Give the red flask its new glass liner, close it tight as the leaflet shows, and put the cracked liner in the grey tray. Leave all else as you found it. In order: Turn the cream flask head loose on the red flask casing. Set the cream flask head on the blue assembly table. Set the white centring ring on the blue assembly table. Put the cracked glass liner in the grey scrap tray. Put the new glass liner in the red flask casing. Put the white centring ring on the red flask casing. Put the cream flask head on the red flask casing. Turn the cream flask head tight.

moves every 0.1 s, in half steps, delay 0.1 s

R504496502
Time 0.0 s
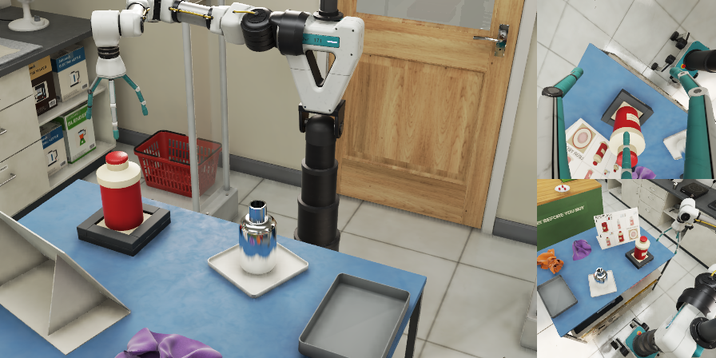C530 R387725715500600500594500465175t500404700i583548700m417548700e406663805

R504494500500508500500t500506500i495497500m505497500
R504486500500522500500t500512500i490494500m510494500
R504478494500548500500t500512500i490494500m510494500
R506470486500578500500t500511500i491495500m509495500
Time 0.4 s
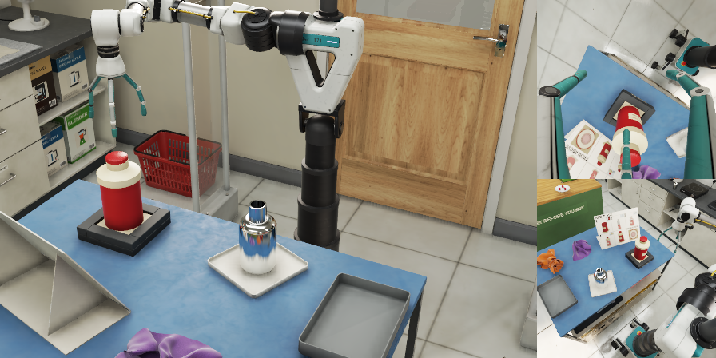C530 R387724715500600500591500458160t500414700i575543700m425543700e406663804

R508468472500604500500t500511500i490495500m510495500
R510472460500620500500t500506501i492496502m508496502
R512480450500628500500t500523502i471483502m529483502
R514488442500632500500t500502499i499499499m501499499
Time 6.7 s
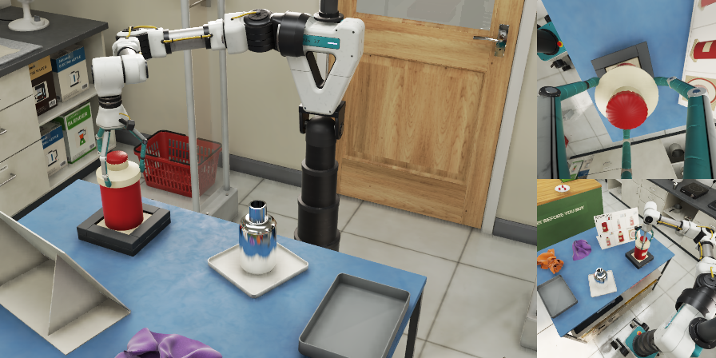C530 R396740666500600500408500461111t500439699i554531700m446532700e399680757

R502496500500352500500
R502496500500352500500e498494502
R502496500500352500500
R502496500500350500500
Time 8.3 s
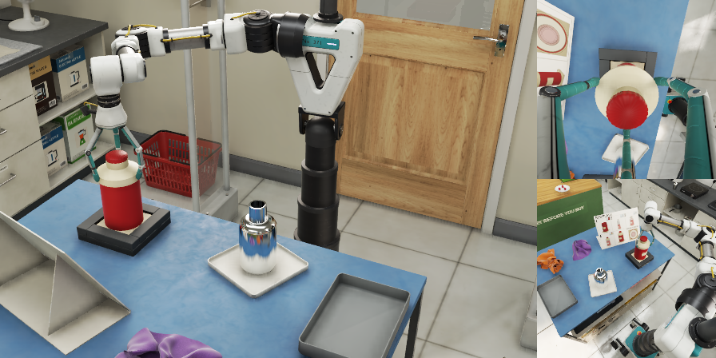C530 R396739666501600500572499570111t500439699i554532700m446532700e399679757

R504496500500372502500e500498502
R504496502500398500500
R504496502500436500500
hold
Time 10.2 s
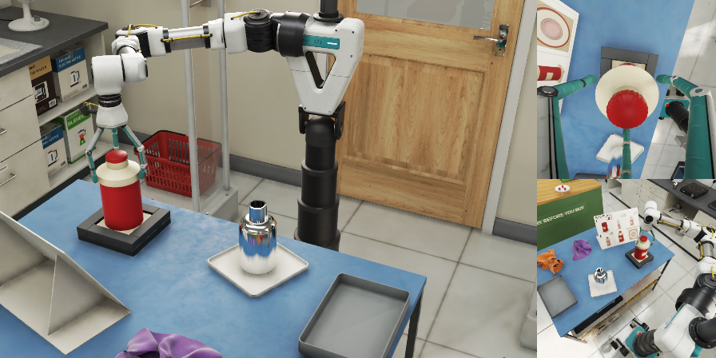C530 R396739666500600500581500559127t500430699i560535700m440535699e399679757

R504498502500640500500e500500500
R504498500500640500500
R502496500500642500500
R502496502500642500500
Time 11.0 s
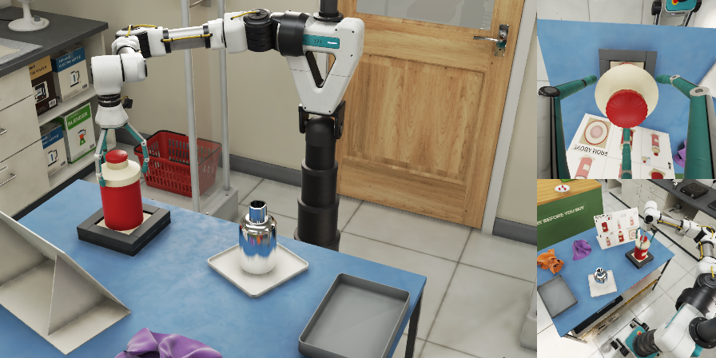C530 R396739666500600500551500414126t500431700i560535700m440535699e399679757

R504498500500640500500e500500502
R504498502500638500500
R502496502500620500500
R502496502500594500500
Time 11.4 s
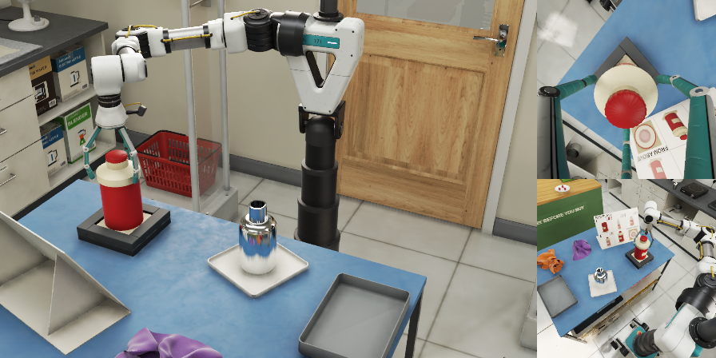C530 R396739666500600500472500404126t500431700i560535700m440535699e399680757

R502496502500558500500
R504498502
R504498502500510502500
hold
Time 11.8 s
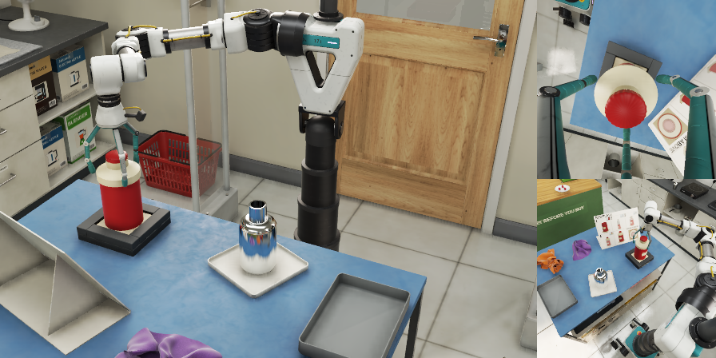C530 R396739666500600500442500419126t500431700i560535700m440535699e399680757

hold
hold
R504496500500498500500t500504500i496498500m504497500
hold
R504496500500496500500t500504500i496498500m504497500
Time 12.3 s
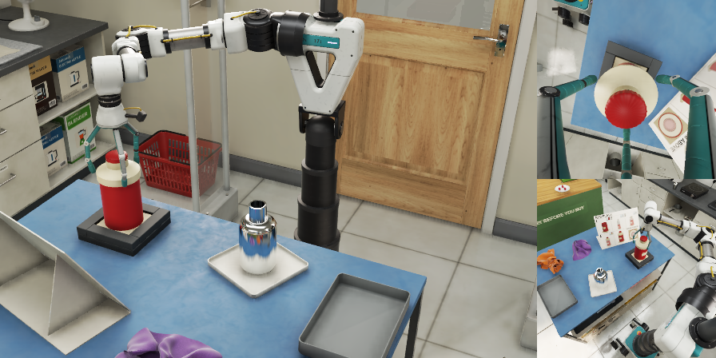C530 R396739666500600500442500419124t500432700i559534700m441535699e399680757

R502496502500494500500t500504500i496498500m505497500
R502498502500476500500t500499500i496498500
R502496502500452500500t500509500i489493500m512493500
R504496502500416500500t500529498i465479496m536481496
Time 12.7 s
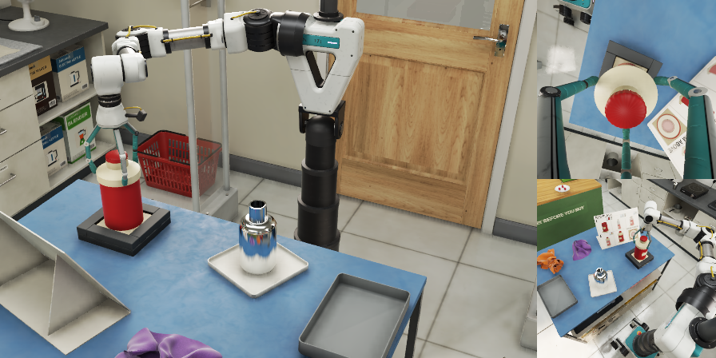C530 R396739666500600500446500416116t500435700i555532700m444531699e399680756

R504496502500386500500t500548493i444466487m557469487
R504496502500368500500t500549492i440463484m560467485
R504496500500362500500t500540495i450467489m552471489
R504496500500360500500t500530498i461472494m542476494e500496500
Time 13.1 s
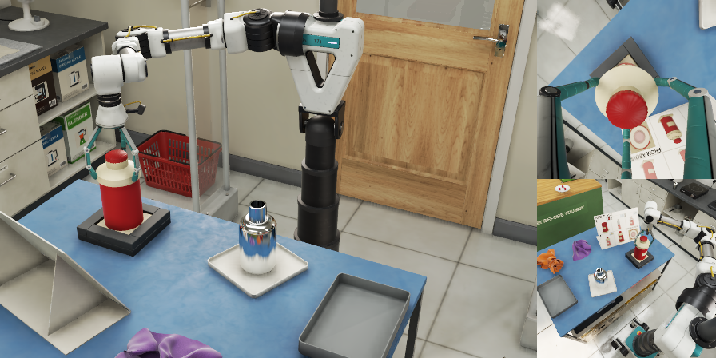C530 R396739666500600500501500400111t500439699i553533699m446531699e399680757

R504496500500360500500t500521500i472479498m530483498
R504494500500358500500t500515500i479484499m523487499
R504496500500358500500t500513501i482486500m519489500
R504496500500358502500t500514501i481486500m520489500
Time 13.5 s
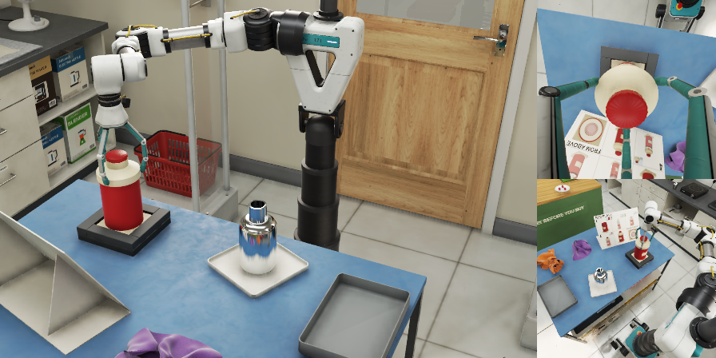C530 R396739666500600500574500433112t500437699i554532699m446531699e399680757

R502496502500360502500t500518500i476483499m523488499e498492500
R502496502500360502500t500526499i466478496m532482497
R502496502502360500500t500532498i459474494m539478495
R502496502500358500500t500530498i460475494m538478495
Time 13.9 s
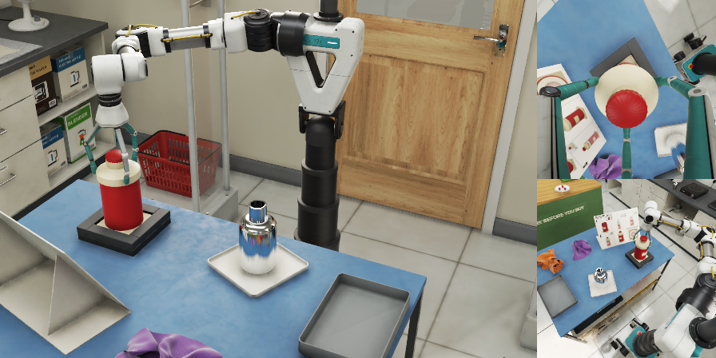C530 R396739666500600500600500510112t500437699i555532700m447531699e399679757

R502496500500358500500t500528499i464476496m536479496
R502496502500358502500t500525499i467478497m533481497
R502496502500364502500t500522499i470479497m530483497
R502496502500382502500t500521500i472480498m528483498
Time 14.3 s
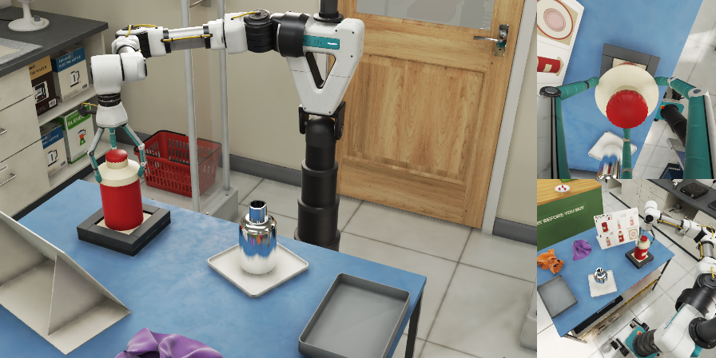C530 R396738666500600500560500580112t500438699i554532700m447531699e399679757

R502496500500406500500t500520500i473481498m527484498e500494502
R502496500500440500500t500519500i474481498
Rt500521500i472480498m528484498
Ri471479498m529484498
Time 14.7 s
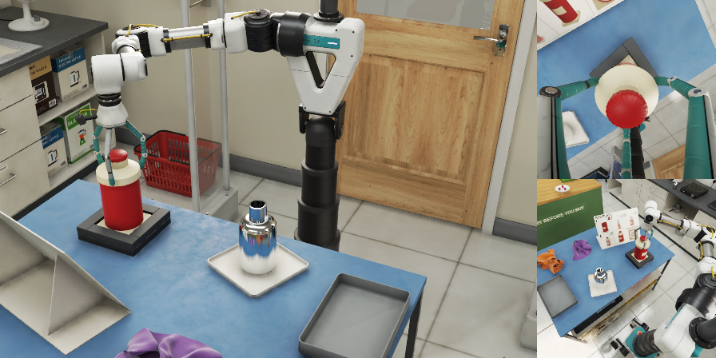C530 R396738666500600500504500600112t500438699i554532700m447531699e399679756

hold
Rt500522499i470479497m530483497
Rt500523499i469478497m531483497
Rt500512500i484489500m516491500
Rt500500501i500500501m500500501
R502496500498502500500t500499500i501500500m499500500
R502496500498504500500t500498500i501500500m499500500
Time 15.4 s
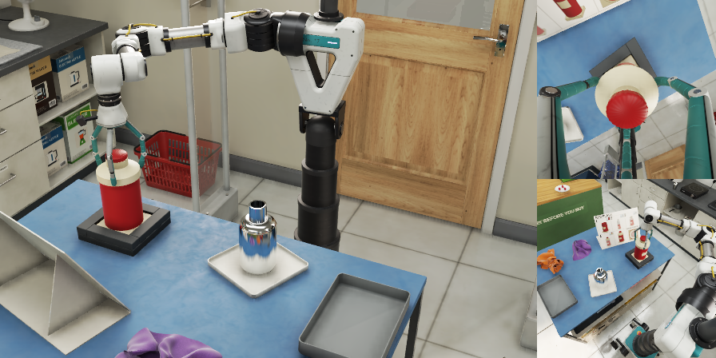C530 R396738666500600500500500600115t500437700i555533700m445532700e399679756

R502498502500516500500t500498500i502500500m499500500
R504498502500536502500t500497500i502501500m499500500
R504498502500566502500t500495500i504502500m496502500
R504496500500598500500m495502500
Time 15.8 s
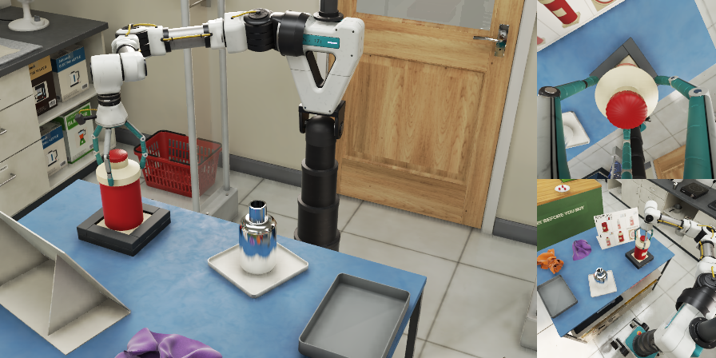C530 R396738666500600500513500599120t500434699i558534700m443534700e399679757

R504496502500622500500m497501500
R504498502500636500500
R504498502500640500500e500502504
R504496502500640500500
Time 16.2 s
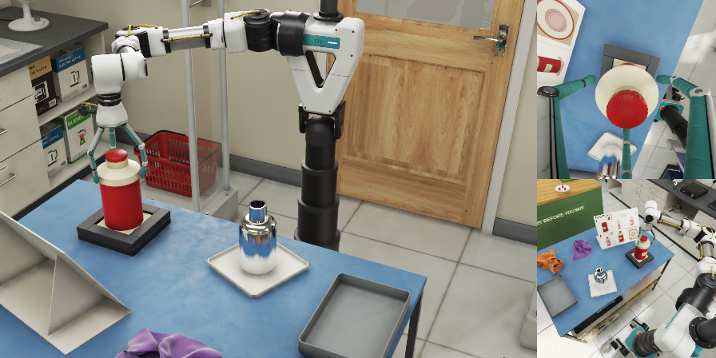C530 R396738666500600500574500567127t500430699i560535700m439535700e399679757

R502496502500640500500
R502496500500640500500
R502498500500640500500e500500498
R504498502500640500500
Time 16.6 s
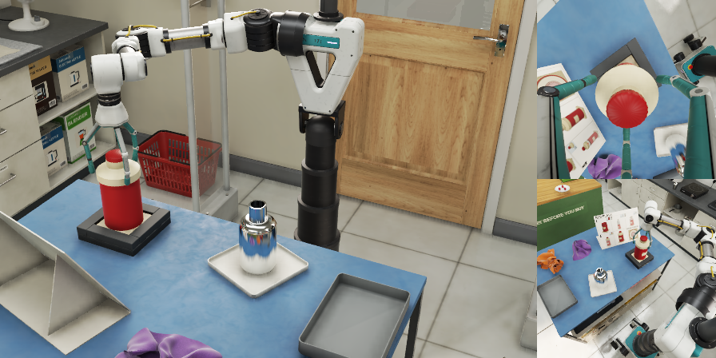C530 R396738666500600500600500490127t500430699i560535700m439535700e399680757

R504498502500642500500
R504496502500642500500
R504496502500640500500e500500500
R504496500500640500500
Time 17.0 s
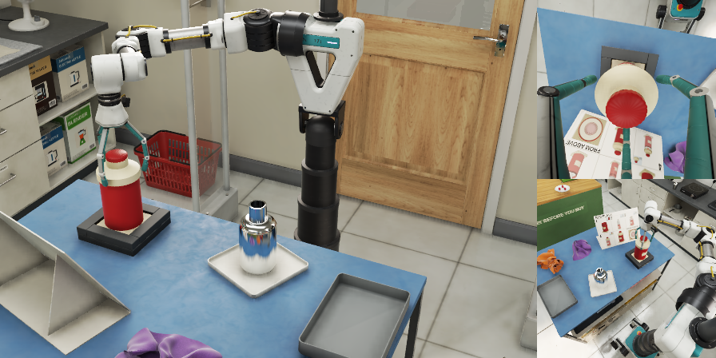C530 R396738666500600500560500420127t500430699i560535700m439535700e399680757

R504498502500640500500
R502498502500640500500
R502498502500630500500
R502496500500610500500e500500502
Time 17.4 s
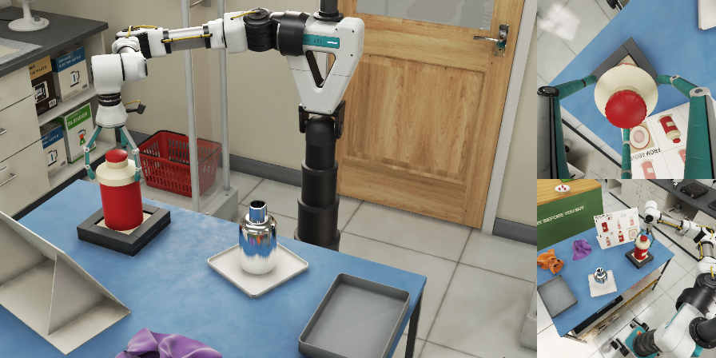C530 R396738666500600500482500402127t500430699i560535700m439535700e399680756

R504496500500576500500
R504496502500542500500
hold
hold
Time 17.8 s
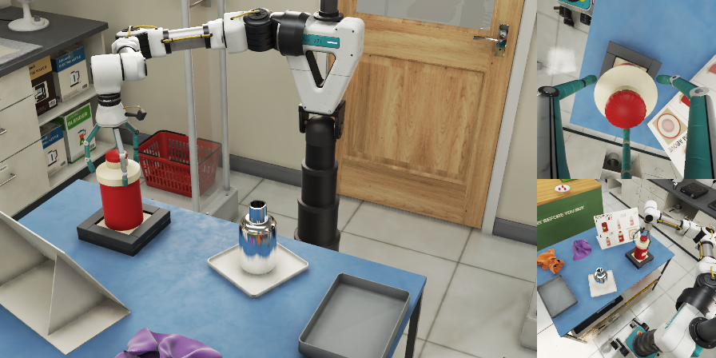C530 R396738666500600500442500418127t500430699i560535700m439535700e399680756

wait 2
Rt500505500i496497500m504498500
R502498500500498502500i492495500m508495500
Rt500505500i497498500m504498500
R504496500500492500500t500505500m504498500
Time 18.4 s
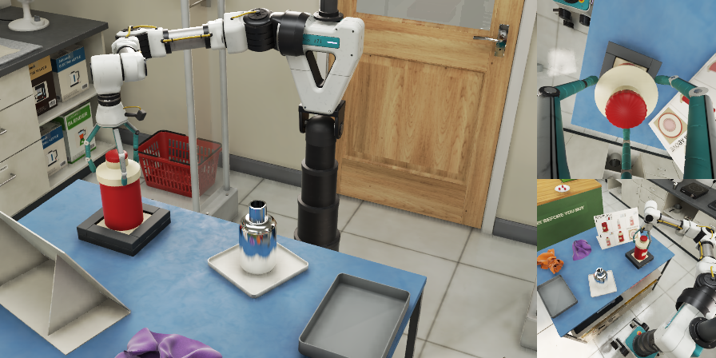C530 R396738666500600500442500419118t500434699i556532700m443533700e399680756

R504496502500474500500t500510500i488493500m512494500
R502496502500450500500t500529498i464479496m537479496
R502496500500416500500t500547494i443467487m559467487
R502496500500388500500t500548493i442466486m560466486
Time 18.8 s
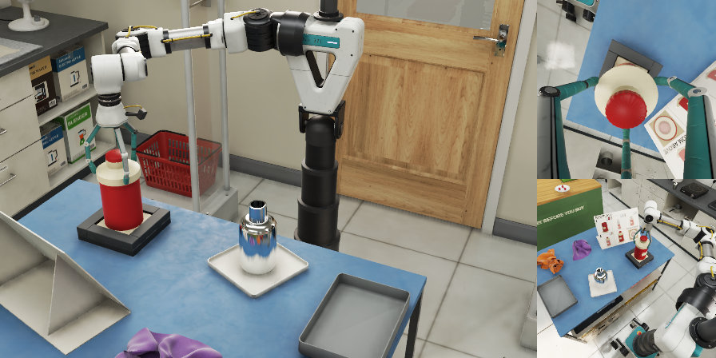C530 R396738666500600500453500412113t500437699i554531700m445531699e399680756

R502496500500370500500t500539495i450471490m550471490e500496504
R504496500500362500500t500531498i460476494m540476494
R504496500500360500500t500523500i469481497m532481497
R504496500500358500500t500518500i475485498m525485498
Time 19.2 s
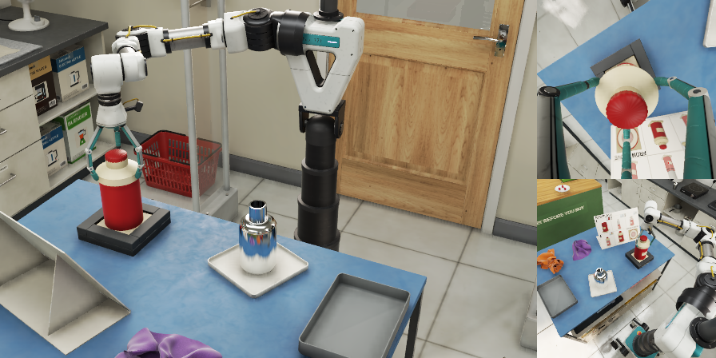C530 R396738666500600500521500402111t500439699i554532700m446532699e399680756

R504496500500358500500t500516500i479487499m522487499
R504496500500360500500t500517500i477487499m523487499
R504496500500360500500t500519500i476486499m526486499e498492502
R504496500500360500500t500520500i474485498m527485498
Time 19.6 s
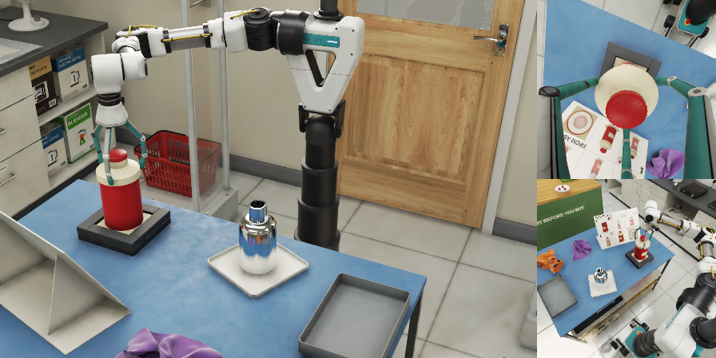C530 R396738666500600500587500450112t500438699i554532700m446531700e399680756

R504496500500358500500t500521500i472484498m529484498
R504496500500358500500
R504496500500358500500m528484498
R504496500500358500500
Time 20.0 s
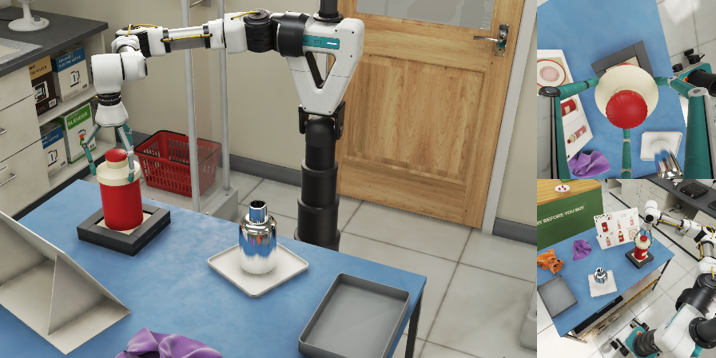C530 R396738666500600500595500530112t500438699i554532700m446532700e399679757

R504496500500360500500
R504496502500364500500e500496502
R504496502500380500500t500520500i473484498m527484498
R504494502500404500500
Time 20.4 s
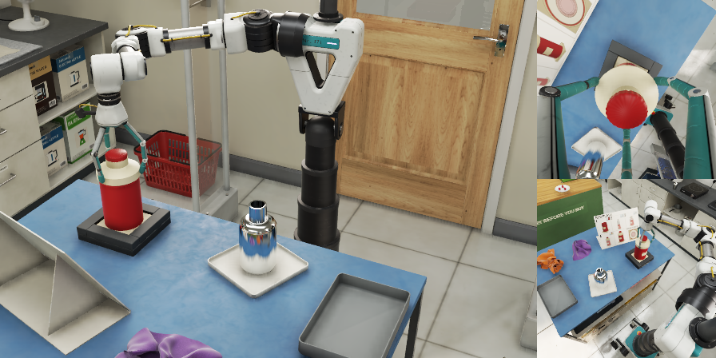C530 R396738666500600500543500591112t500438699i554532700m446532700e399679756

R502492502500440500500
R502486502
R502484502t500521500i472485498m529483498
R504482502
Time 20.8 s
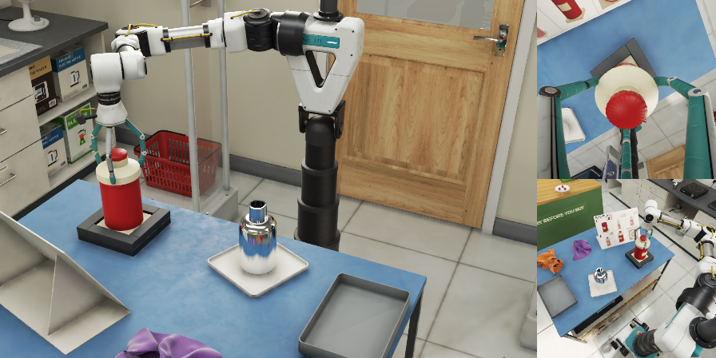C530 R396737666500600500500500600112t500438699i554532700m446532699e399679756

hold
R504490500t500522500i471484498m530483498
hold
Rt500522499i470483497m531482497
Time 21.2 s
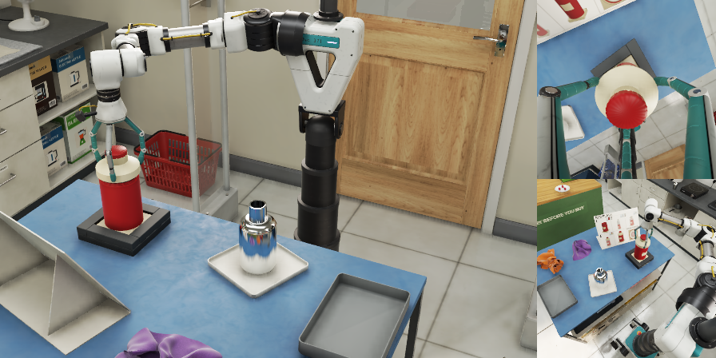C530 R396735666500600500500500600112t500438699i554532700m446532700e399678756

Rt500523499i468482497m532481497
Rt500524499m533481497
R502488502500502502500t500523499i469483497m531482497
R504476502500506502500
R506450502500514500500
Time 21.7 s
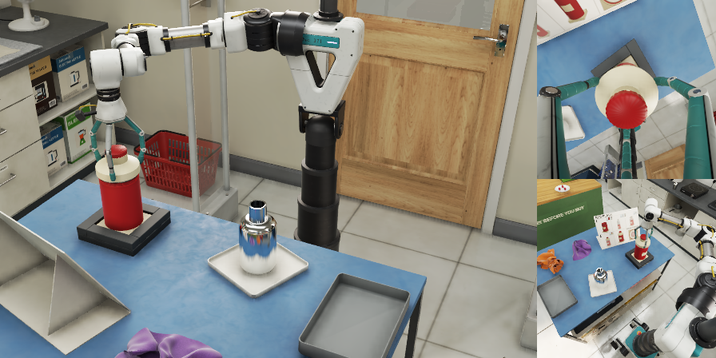C530 R396734666500600500500500600112t500438699i554532700m446532699e399678756

R508424500500524500500t500522500i471483498m530483498
R524416492500530500500
R552432482500534500500
R582458470500536500500t500523499i469483497m532482497e506490458
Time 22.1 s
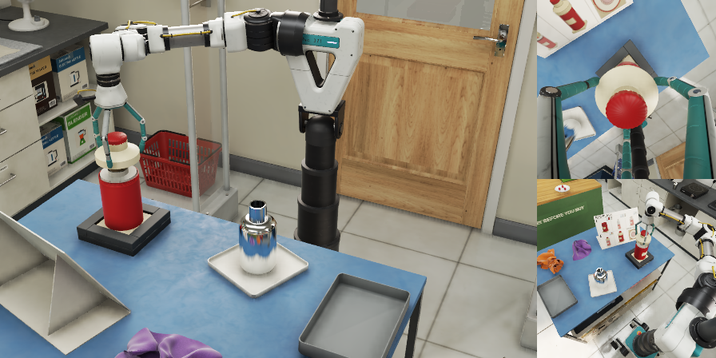C530 R398723665500600500514500599112t500438699i554532700m446532700e399676754

R606480460500538500500t500525499i467482497m534480497e508492450
R620490454500540500500e510488446
R626496452500540500500m533481497e512482442
R628500452500542500500e516486436
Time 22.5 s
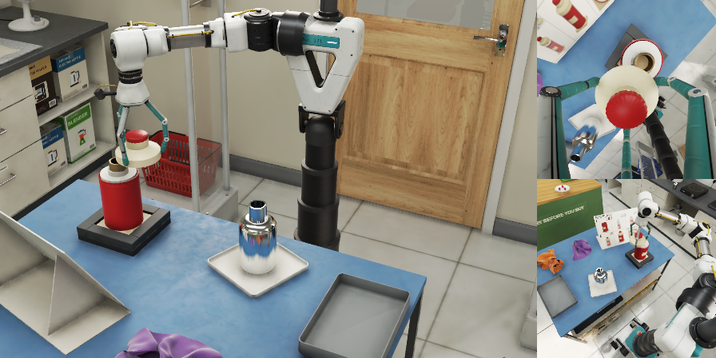C530 R415720658500600500536500593112t500438699i554532700m446532700e400674746

R626506454500544500500t500524499i468482497m532482497e520496432
R618526456500546498500e520510438
R604554462500550498500
R580584472500552498500
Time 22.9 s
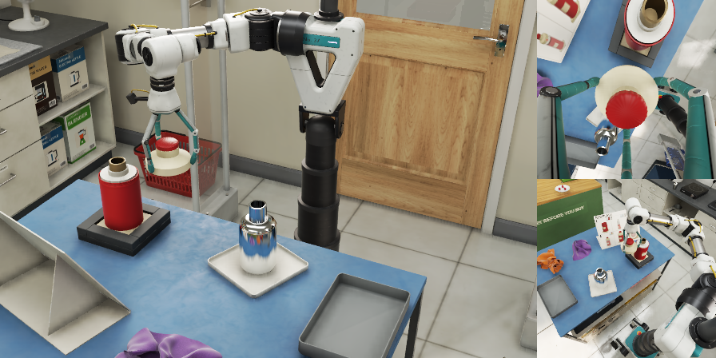C530 R436723650500600500559500581112t500438699i554532700m446532700e404672734

R554606482500550500500t500523499i469483497m531482497
R530620492500546500500
R514628498500544500500
R506630502498542500500
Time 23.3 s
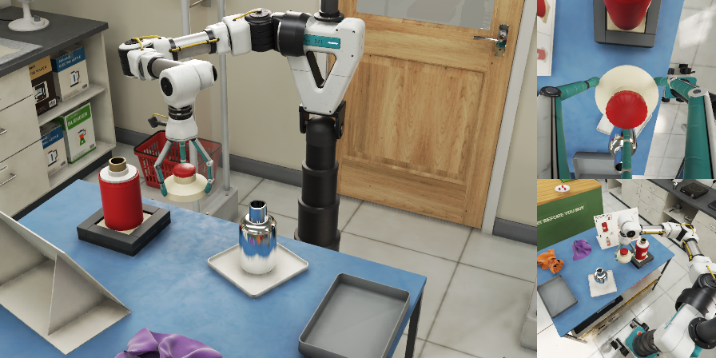C530 R444741646500600501580500560112t500438699i554532700m446532699e406680728

R502630502498540500500t499522500i470484498m530483498e502552516
R502630502498540500500e506562516
R502630502498540500500
R502622502500538500500t499523499i468482497m534481497
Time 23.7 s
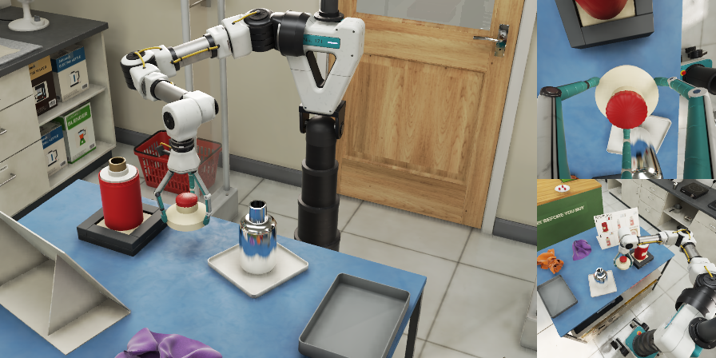C530 R444764646500600501592500539112t500438699i554533700m446532700e407689730

R502606502500532502500t499525498i466481496m536480496
R502582502498524502500i465480496
R504556504t499525499i466481497m534481497
R504530502498506500500t499522499i469482497m532482497
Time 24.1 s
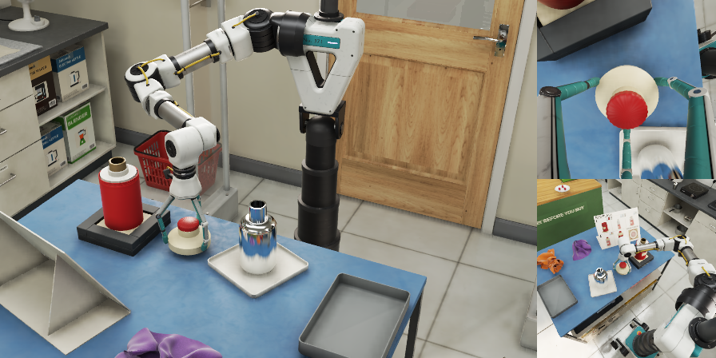C530 R444782646500600501598500522112t500439699i554533700m446532700e409699730

R504512502t499520500i471484498m530483498
Rt499519500i472484498m528484498
Ri473485498
Rt499520499i472484498m529484498
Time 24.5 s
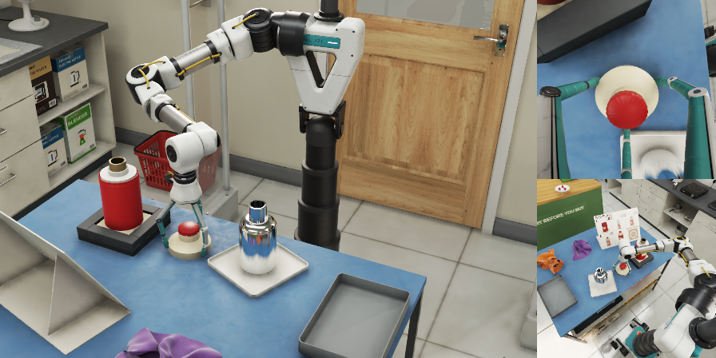C530 R444785646500600500598500520112t500438699i554532700m446532700e410701731

Rt499521499i470483497m531483497
Rt499516500i477487499m524487499
Rt500505500i492496500m508496500
Rt500499500i501500500m499500500
Rt500499500i501501500m499501500
R502496502500498500500t500499500i501501500m499501500
R502488502t500498500i502501500m499501500
R502474502500500500500t500493500i505502500m496503500
R502450500i505502500m495503500
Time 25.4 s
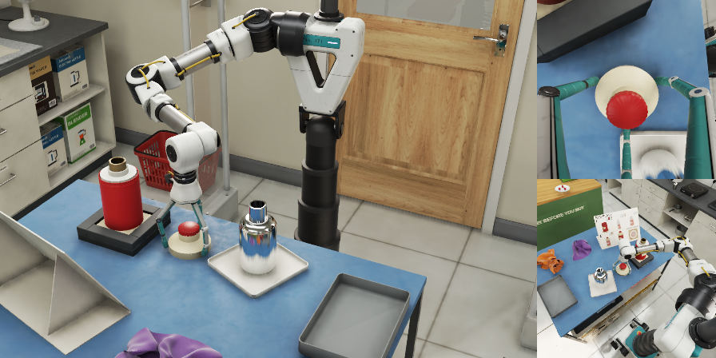C530 R444785647500600500598500521118t500436699i556534700m443534699e410701731

R502428500i503501500m497501500
R502412500
R504412502
R502426500
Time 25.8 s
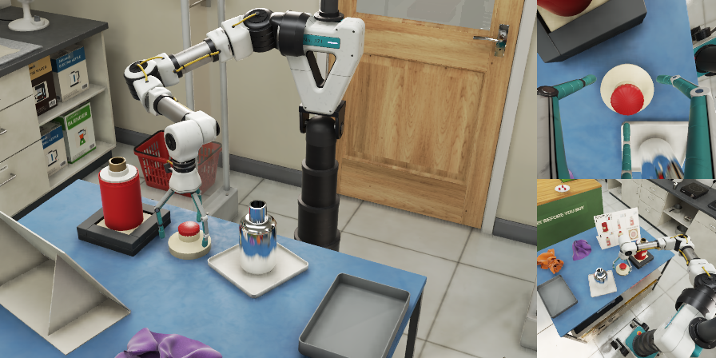C530 R444775646500600500598500520128t500429699i560536700m439536699e408697731

R504448502
R502470502
hold
hold
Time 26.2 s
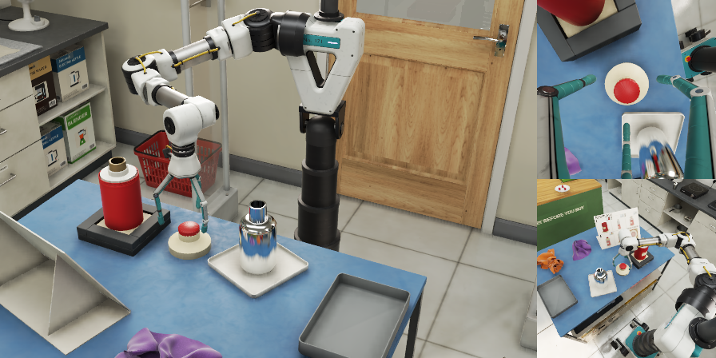C530 R445765646500600500598500520128t500429699i560536700m439535699e408693731

hold
hold
R504482500t500507501i496497500m505497500
R504462500t500513501i491494500m510494500
R504430500t500513500i490494500m511494500
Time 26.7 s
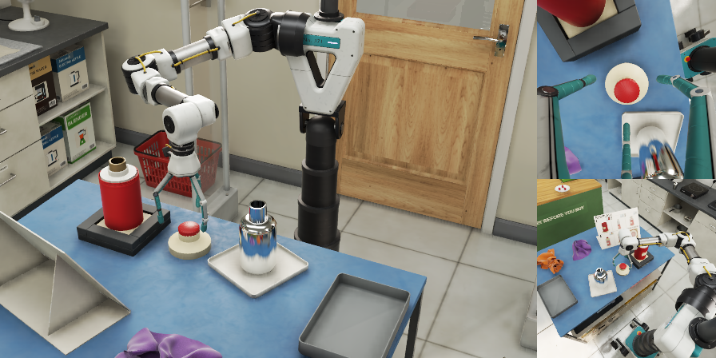C530 R444764647500600500598500520125t500431699i560535700m440535699e408693730

R504402502t500511500i490494500m511494500e492456496
R502380502t500512500i490494500m511494500
R498370504t500512500i490494500m510494500
R484370510t500500499i497498500m502498500
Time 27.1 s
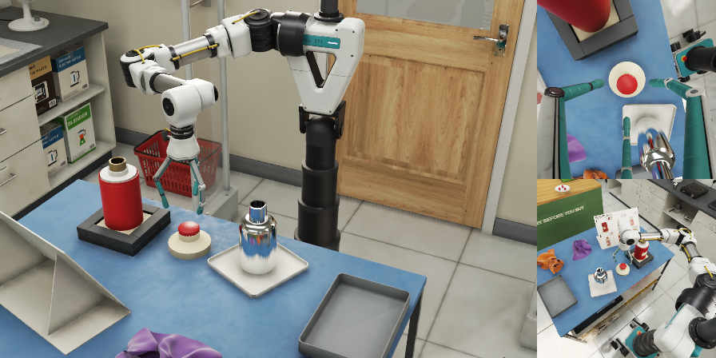C530 R444749646500600500598500520092t500449700i546527700m455527699e407687729

R466376516t500512498i485491498m515491498
R438398528t500503500i498499500m502499500e482452536
R416422538t500504500i496498500m504498500e476446558
R396450546t500497501i503502501m496502501e474458574
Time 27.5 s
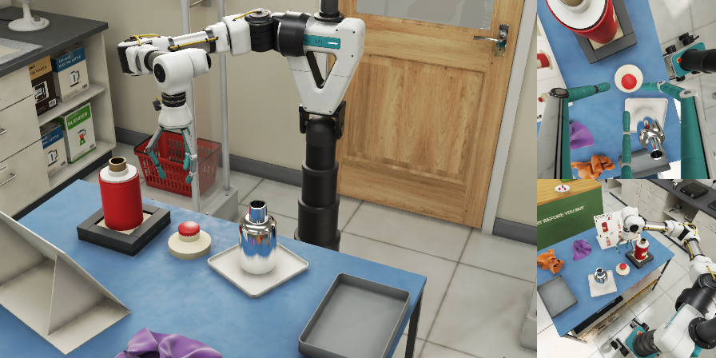C530 R439729648500600500598500520065t500460698i534520699m467519698e405678731

R386472550e476470578
R382488550
R382494550
R384496550
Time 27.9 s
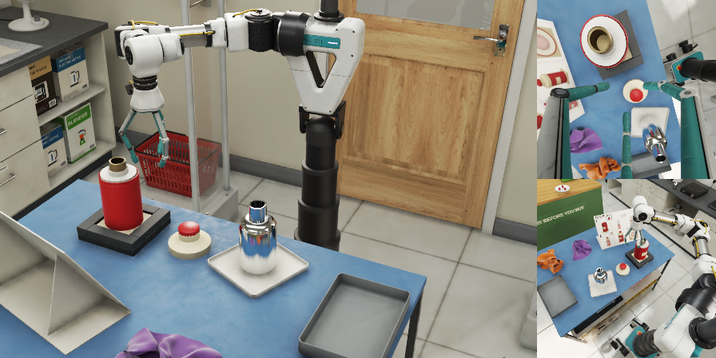C530 R420723656500600500598500520072t500457699i537521700m463521699e401672743

R390496548
R412496540
R438498528
R468498516
